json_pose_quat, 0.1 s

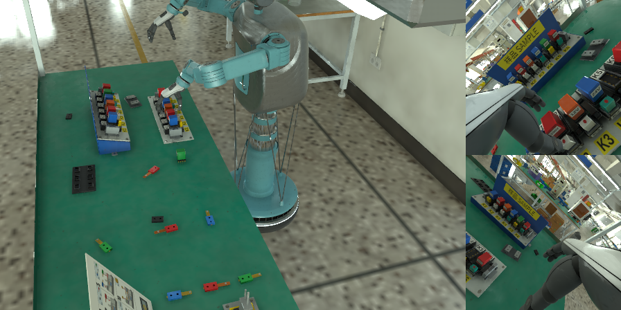R 442 -320 1076, 0 0 -100, 100 0 0, 96, tips 15 -11 123, 21 104 124, 4 105 125. L 482 33 882, 0 1 -100, -100 2 0, 70, tips 15 -5 125, 20 -90 126, 4 -90 125. Base. Camera 805 1888 1993, -26 -76 -59, -95 30 3
{"right": {"position": [0.442, -0.320, 1.076], "rotation": [0.000, 0.707, 0.707, 0.000], "gripper": 0.096, "thumb": [0.015, -0.011, 0.123], "index": [0.021, 0.104, 0.124], "middle": [0.004, 0.105, 0.125]}, "left": {"position": [0.482, 0.033, 0.882], "rotation": [0.002, -0.700, 0.714, 0.005], "gripper": 0.070, "thumb": [0.015, -0.005, 0.125], "index": [0.020, -0.090, 0.126], "middle": [0.004, -0.090, 0.125]}, "base": [0.000, 0.000, 0.000]}

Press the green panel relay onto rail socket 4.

{"right": {"thumb": [0.015, -0.012, 0.123], "middle": [0.004, 0.106, 0.125]}, "left": {"position": [0.484, 0.057, 0.901], "gripper": 0.076, "thumb": [0.015, -0.001, 0.124], "index": [0.021, -0.093, 0.126], "middle": [0.004, -0.093, 0.125]}}
